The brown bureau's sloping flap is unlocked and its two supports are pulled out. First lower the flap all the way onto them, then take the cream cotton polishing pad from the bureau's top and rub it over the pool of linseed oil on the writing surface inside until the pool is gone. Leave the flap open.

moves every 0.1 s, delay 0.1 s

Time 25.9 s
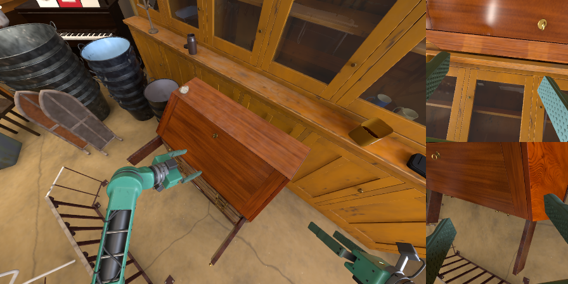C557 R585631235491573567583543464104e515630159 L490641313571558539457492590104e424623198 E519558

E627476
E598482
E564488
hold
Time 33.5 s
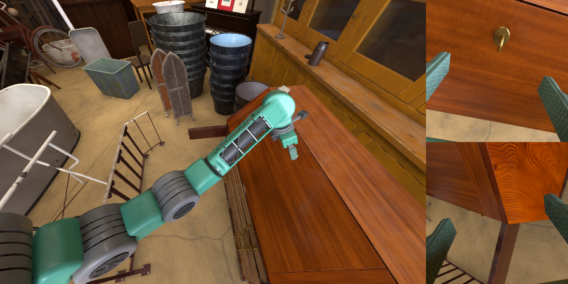C552 R573633190525573563554543428104e474632160 L577621340550587506512500401104e473598284 E549552

hold
hold
hold
hold
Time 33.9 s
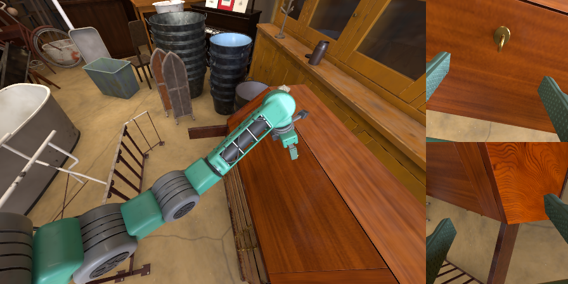C552 R573633190525573563554543428104e474632160 L577621340550587506512500401104e473598284 E549552

L501501500500500500460
L506506501500500500460
L511512501500500500460
L515517501
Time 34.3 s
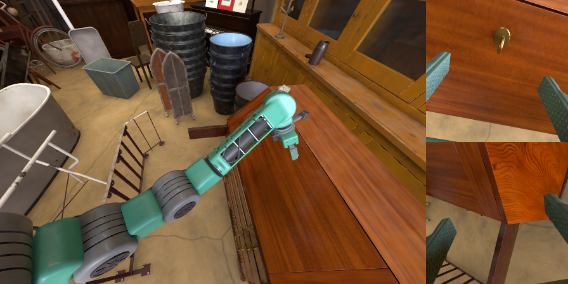C552 R573633190525573563554543428104e474632160 L579624341550587506512500401098e474597284 E549552

L517518501501500500460
L517518501501500500460
L515517501500500500460
L513516502500500500460
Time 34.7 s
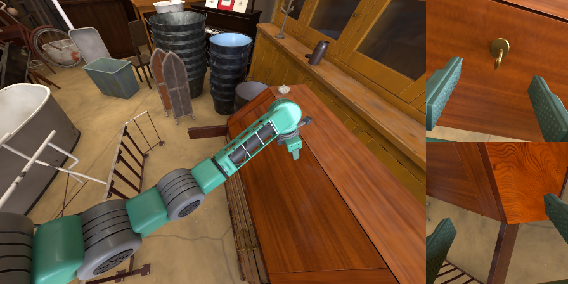C552 R573633190525573563554543428104e474632160 L585630341549587506512500401067e478595285 E549552

L512515501500500500460
L510514501501500500460
L509513501500500500467
L507512501
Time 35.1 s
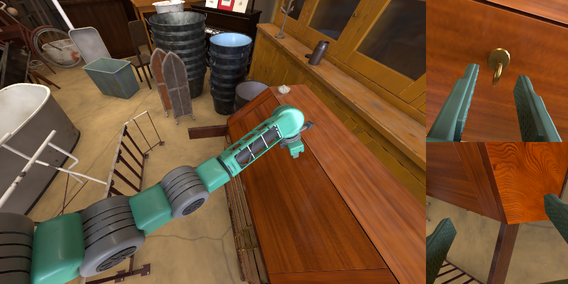C552 R573633190525573563554543428104e474632160 L590636341549587506512500401031e480593285 E549552

L507510501
L505509501
L504508501
L502504501
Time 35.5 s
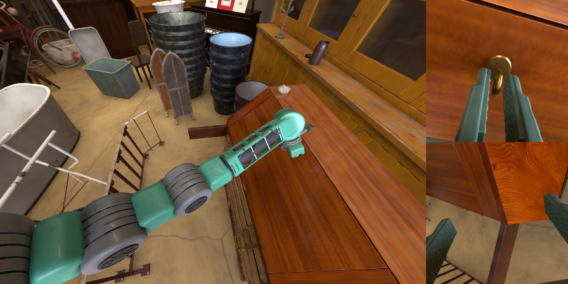C552 R573633190525573563554543428104e474632160 L592640342549587506512500401016e482591286 E549552

L501502500
hold
L500500500500500500484
hold
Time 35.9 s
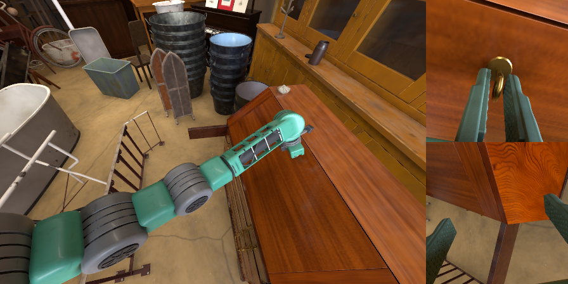C552 R573633190525573563554543428104e474632160 L592640342549587506512500401016e482591286 E549552

hold
hold
hold
hold
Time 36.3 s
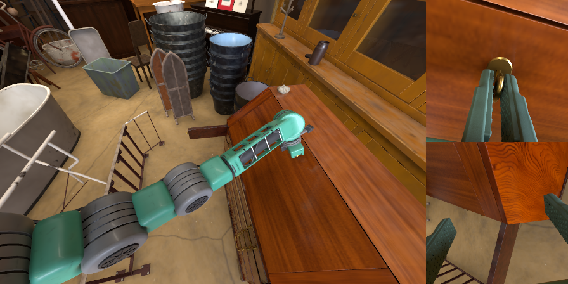C552 R573633190525573563554543428104e474632160 L592640342549587506512500401005e482591286 E549552

hold
hold
hold
hold
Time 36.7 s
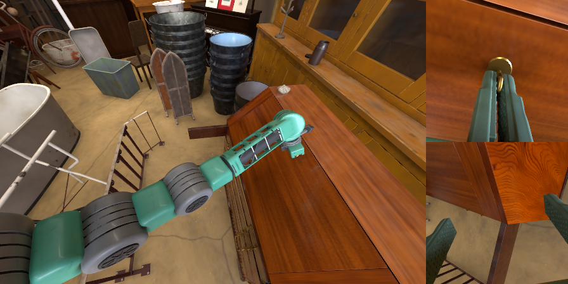C552 R573633190525573563554543428104e474632160 L592640342549587506512500401005e482591286 E549552

L500500500497497499500
L500500500493493499500
L500500500490489499500
L500500500488488498500
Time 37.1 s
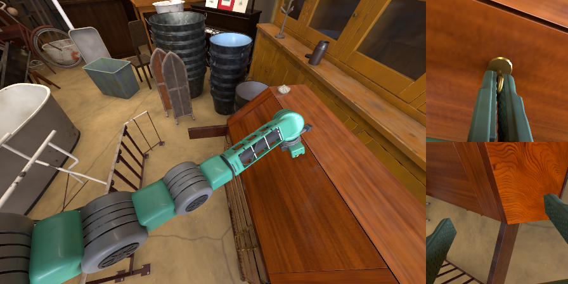C552 R573633190525573563554543428104e474632160 L592640341550587502522490403005e482590287 E549552

L500500500487486498500
L501500500486485498500
L501500500485485498500
L500499500485485498500
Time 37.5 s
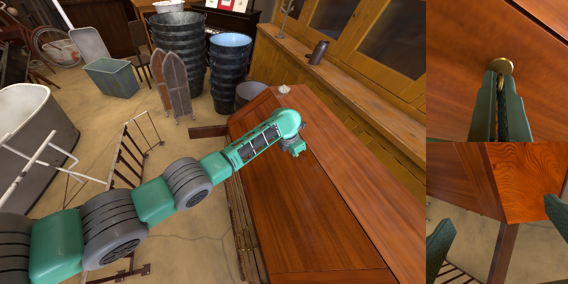C552 R573633190525573563554543428104e474632160 L593640341552585496537474411005e482587289 E549552

L498497500487486498500
L495494499489488497500
L490490499493493496500
L484486499498497494500
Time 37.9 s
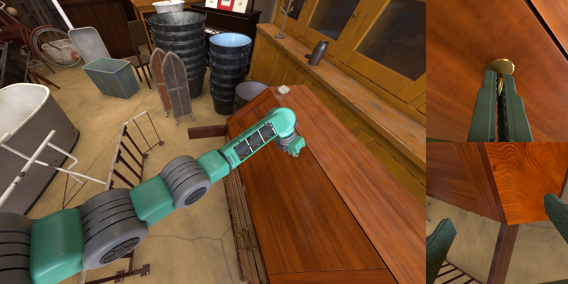C552 R573633190525573563554543428104e474632159 L591639340556582492549459423005e479590289 E549552

L480483499500499492500
L477482498501500491500
L475482498503501491500
L474483498506503491500
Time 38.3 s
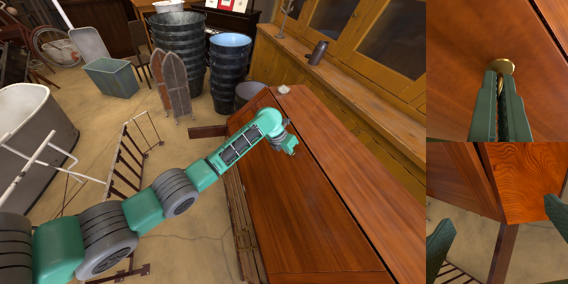C552 R573633190525573563554543428104e474632160 L584633340566575493544455422005e470602285 E549552

L476486498509506493500
L478488499512507494500
L479489499514508495500
L479490499514508495500
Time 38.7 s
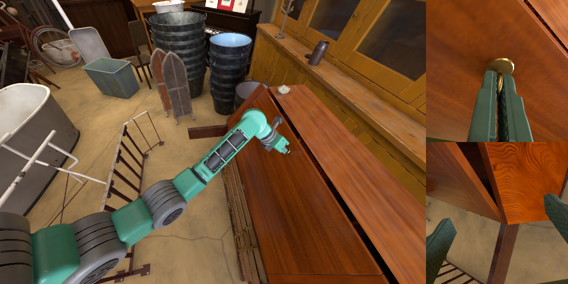C552 R573633190525573563554543428104e474632160 L576629339573568498533462413005e461611280 E549552

L478490499515507495500
L478491499516507494500
L476491499517507494500
L476491499517507494500
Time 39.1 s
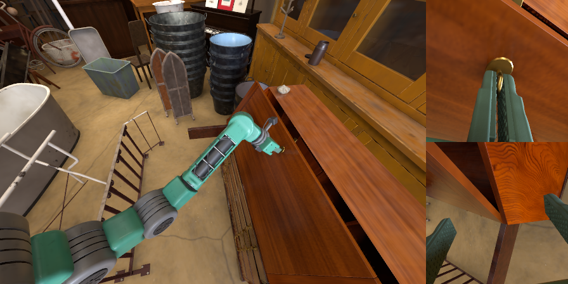C552 R573633190525573563554543428104e474632160 L569626338579562504521479405005e453618275 E549552

L475492499518507494500
L474493498518506493500
L465493497514504489500
L456493495509502485500
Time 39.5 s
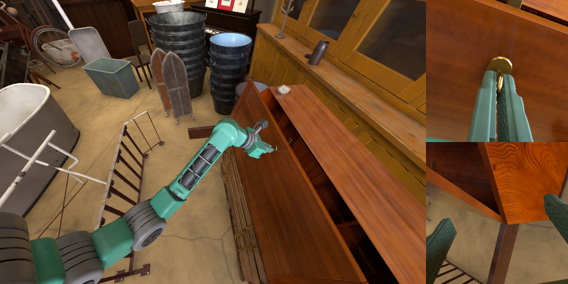C552 R573633190525573563554543428104e474632159 L557623337587548510512499401005e443625268 E549552

L447495494505500486500
L443500493502500490500
L442505493501500495500
L442510493501500498500
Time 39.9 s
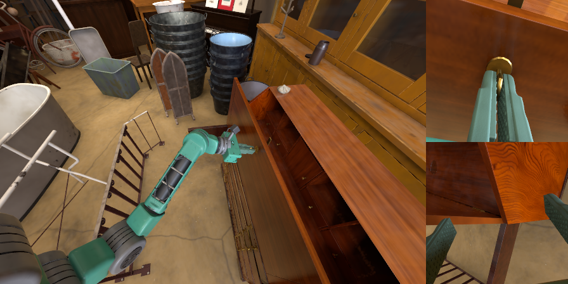C552 R573633190525573563554543428104e474632160 L538622335593535511512500401005e428632255 E549552

L443516493501500499500
L446520494501500499500
L449524494500499498500
L452528495500499498500
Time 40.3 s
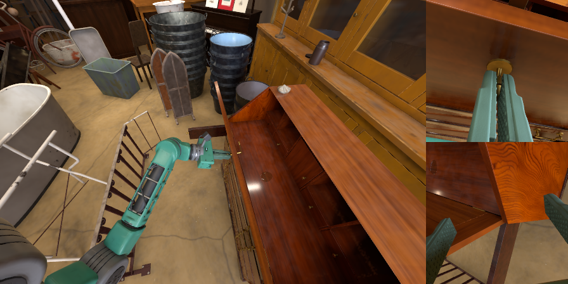C552 R573633190525573563554543428104e475632160 L511631332594532511512500401005e420633241 E549552

L455533495501500497500
L459536496501500497500
L464540496501499497500
L469542497501499497500
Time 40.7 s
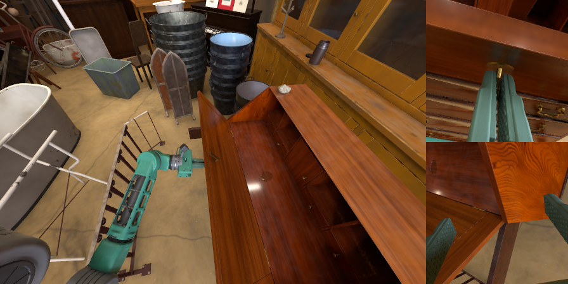C552 R573633190525573563554543428104e475632160 L494644330595529511512500401005e419633230 E549552

L473545497501500496500
L478546498501500494500
L484545499502500493500
L489544500502500492500
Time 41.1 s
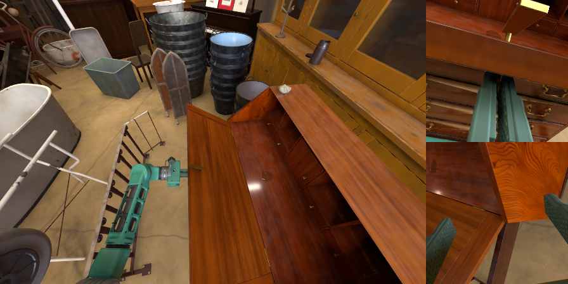C552 R573633190525574563554544428104e475631160 L480666328597522512512500401005e422634227 E549552

L494543500502500492500
L498541501502500492500
L502538501502500491500
L505535502502501490500
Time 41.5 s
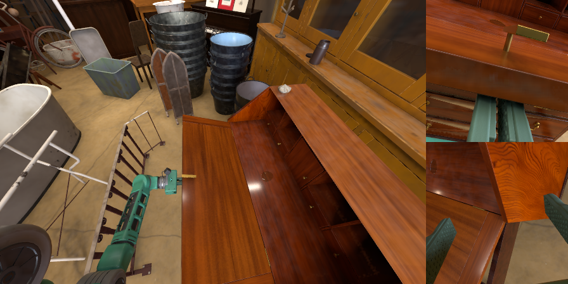C552 R573633190525574563554544428104e475631160 L475683327598514512513500401005e424637233 E549552

L508528502502501490500
L509522502502500491500
L510515502502500493500
L511511502501500494500
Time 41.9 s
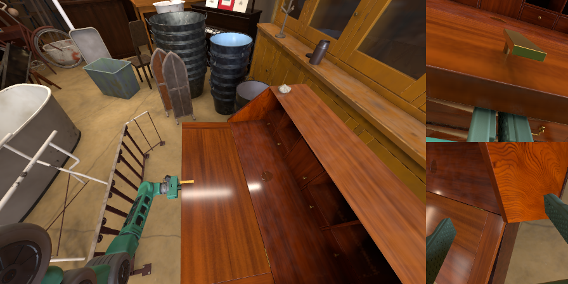C552 R573633190525574563554543428104e475632160 L474695327599504513513500401005e423639242 E549552

L510507502501501494500
L510506502501501494500
L510505502501501494500
L510504502501501495500
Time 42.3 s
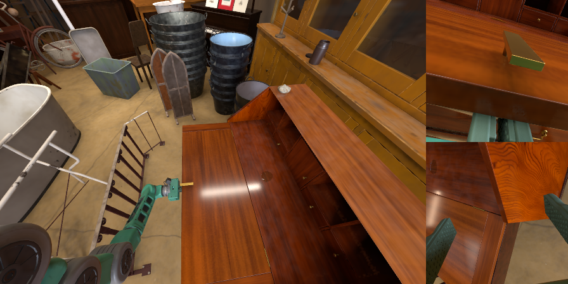C552 R573633190525573563554543428104e475632160 L474700327599497513513500401005e422640249 E549552

L510502502501501495500
L510501502501500496500
L509502502501500496500
L510504502501500497500
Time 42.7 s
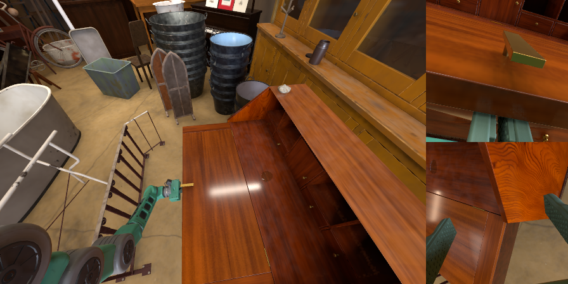C552 R573633190525574563554543428104e475631160 L475702328599492512512500401005e421640254 E549552

L509505502
hold
L509505502
hold
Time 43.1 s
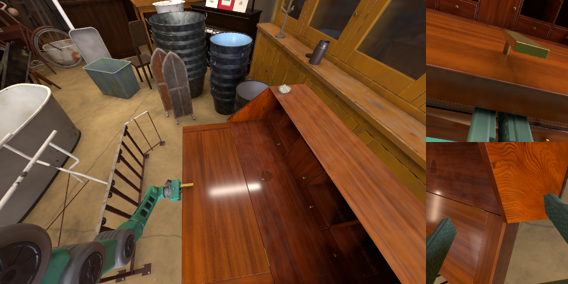C552 R573633190525574563554543428104e475632160 L475702328599489512512501401005e421640256 E549552

hold
L504502502500500501500
L501500501500500500514
L500500501
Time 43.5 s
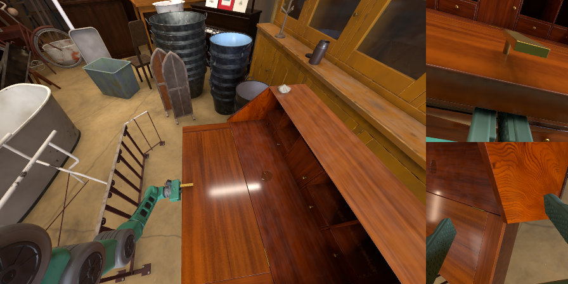C552 R573633190525573563554543428104e474632160 L474702327599489511511501401005e420640256 E549552

hold
hold
hold
hold
